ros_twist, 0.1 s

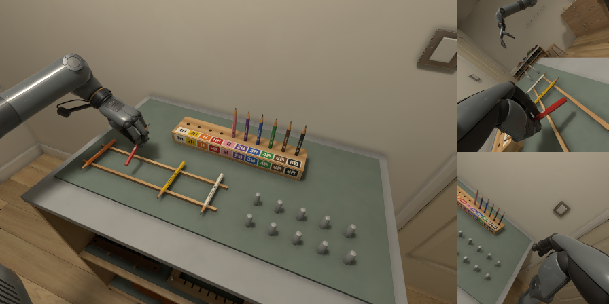R 565 -279 333, 0 1 -100, 92 38 0, 96, tips 17 -13 122, 29 106 123, 6 107 125, -18 107 121. L 445 412 87, 21 -22 -95, -22 94 -27, 6, tips 17 -36 123, 25 -58 125, 6 -57 124, -13 -41 58. Base. Camera 209 -131 562, 56 46 -69, 66 -75 4

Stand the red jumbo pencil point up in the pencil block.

right_twist: {linear: {x: 0.000, y: 0.000, z: 0.000}, angular: {x: 0.00, y: 0.00, z: 0.00}}
right_gripper: {position: 0.096}
right_thumb: {thumb_x: 0.000, thumb_y: 0.000, thumb_z: 0.000}
right_index: {index_x: 0.000, index_y: 0.000, index_z: 0.000}
right_middle: {middle_x: 0.000, middle_y: 0.000, middle_z: 0.000}
right_ring: {ring_x: 0.000, ring_y: 0.000, ring_z: 0.000}
left_twist: {linear: {x: 0.192, y: -0.122, z: 0.112}, angular: {x: 0.29, y: -1.16, z: -0.12}}
left_gripper: {position: 0.000}
left_thumb: {thumb_x: 0.000, thumb_y: 0.000, thumb_z: 0.000}
left_index: {index_x: 0.000, index_y: 0.000, index_z: 0.000}
left_middle: {middle_x: 0.000, middle_y: 0.000, middle_z: 0.000}
left_ring: {ring_x: 0.000, ring_y: 0.000, ring_z: 0.000}
cmd_vel: {linear: {x: 0.000, y: 0.000}, angular: {z: 0.00}}
